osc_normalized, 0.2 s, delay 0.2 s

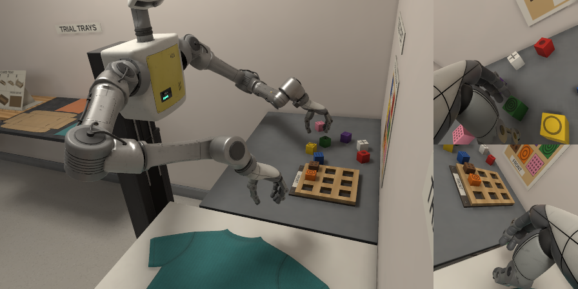R 584 -266 912, -2 0 -100, 76 64 -1, 38, tips 14 24 134, 25 78 136, 7 78 136, -11 79 131. L 647 317 867, 3 1 -100, -93 -37 -3, 54, tips 13 -16 134, 25 -86 135, 6 -86 136, -11 -86 131. Base. Camera 831 -1017 1528, -41 78 -47, 91 41 -11

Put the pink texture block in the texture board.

[0.000, 0.000, 0.000, 0.000, 0.000, 0.000, 0.26, 0.000, 0.000, 0.000, 0.000, 0.000, 0.000, 0.000, 0.000, 0.000, 0.000, 0.000, 0.000, -0.018, 0.238, 0.000, -0.002, 0.002, 0.081, -0.04, 0.000, 0.000, 0.000, 0.000, 0.000, 0.000, 0.000, 0.000, 0.000, 0.000, 0.000, 0.000, 0.000, 0.000, 0.000]
